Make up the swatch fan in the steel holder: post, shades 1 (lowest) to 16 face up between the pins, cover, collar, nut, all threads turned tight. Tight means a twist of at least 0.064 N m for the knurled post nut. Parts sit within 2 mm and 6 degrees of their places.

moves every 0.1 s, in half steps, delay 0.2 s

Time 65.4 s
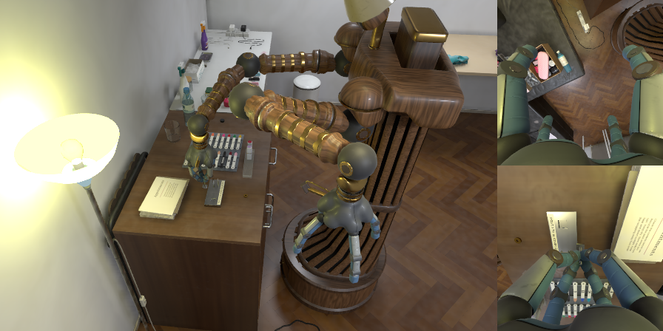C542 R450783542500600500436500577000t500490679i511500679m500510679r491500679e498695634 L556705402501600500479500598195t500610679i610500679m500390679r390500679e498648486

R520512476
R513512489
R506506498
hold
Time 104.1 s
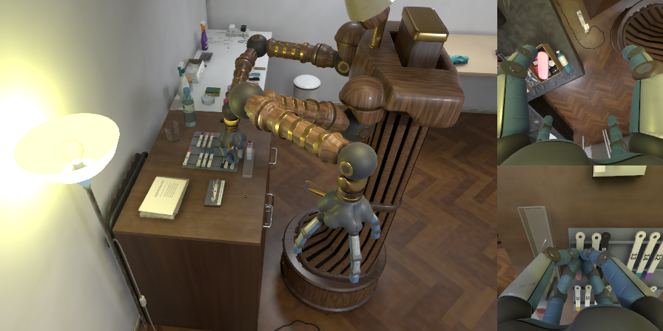C542 R478799594500600499438500578011t500485680i513501681m500515680r492500677e509697689 L556705402501600500479500598195t500610679i610500679m500390679r390500679e498648486

Rt500508496i486499493m499490495r503500497
Rt500509495i485499492m499489494r505500496
hold
hold
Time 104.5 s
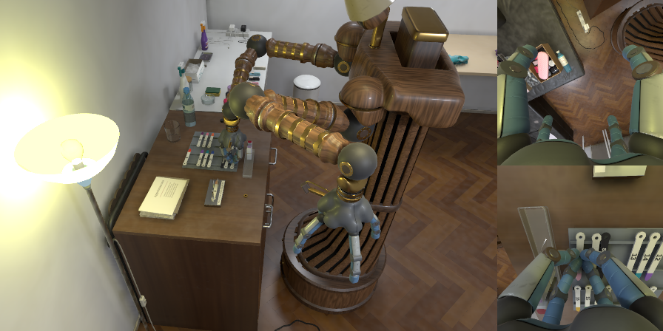C542 R478799594500600499438501578009t500485680i512502681m500514679r493500677e509697689 L556705402501600500479500598195t500610679i610500679m500390679r390500679e498648486

R502496504
R502482504e498484496
R502460502
R504446502
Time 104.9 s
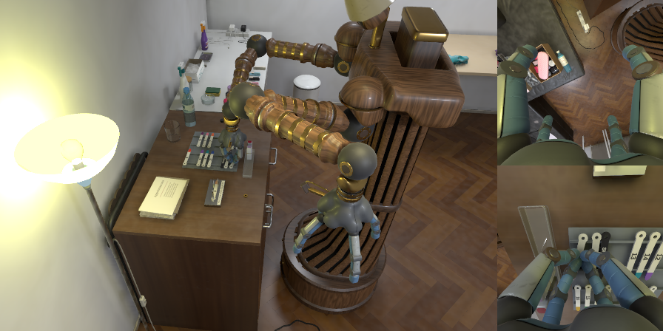C542 R478798595500600499438501578009t500485680i510503680m499514679r493500677e509696689 L556705402501600500479500598195t500610679i610500679m500390679r390500679e498648486

R504462502
R502486502
hold
hold
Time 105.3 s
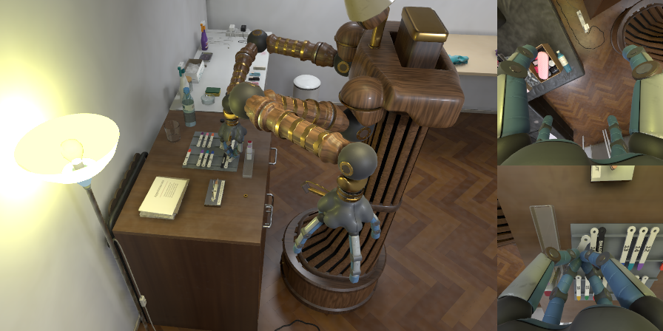C542 R478791595500600500438500578009t500485680i509503680m499514679r493500677e510692690 L556705402501600500479500598195t500610679i610500679m500390679r390500679e498648486

hold
hold
hold
hold
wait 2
